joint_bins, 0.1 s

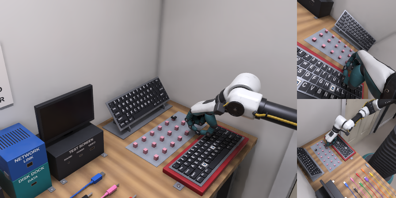R joints -2 45 98 36 -56 14, 449 -467 840, 1 -1 -100, 100 -10 1, 5, tips 18 32 107, 18 59 108, 7 44 66, -10 42 59, -22 40 54. Torso joints 377. Base. Camera 202 226 1360, 47 -73 -49, -82 -56 5

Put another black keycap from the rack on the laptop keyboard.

114 135 135 125 137 140 0 128 128 128 128 128 128 128 128 128 128 128 128 128 128 128 128 128 128 128
